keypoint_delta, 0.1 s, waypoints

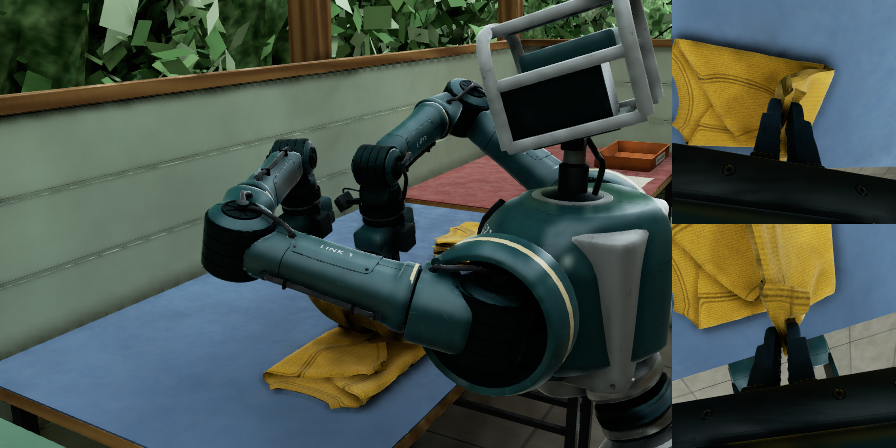R 80 421 1118, 11 98 16, 54 -19 82, 8. L -48 422 1201, 12 98 18, 54 -21 82, 8. Base. Camera 1354, -1 27 96, 100 2 0

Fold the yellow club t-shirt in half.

R489509483508499513503498506 L491508487499501498504499505 B500501500
